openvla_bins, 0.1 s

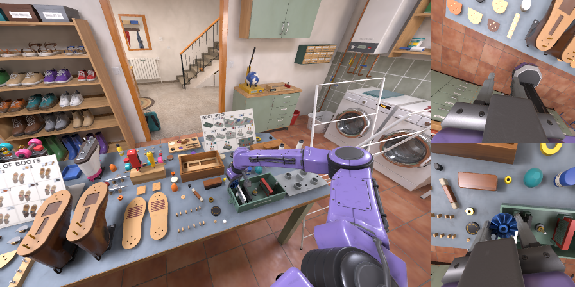R 90 201 785, -12 68 72, 84 -32 44, 55. L -692 275 260, 0 80 60, 86 -30 40, 38. Base. Camera 744, 0 -80 -59

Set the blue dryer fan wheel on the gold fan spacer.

147 127 129 128 128 128 122 128 128 128 128 128 128 102 128 128 128
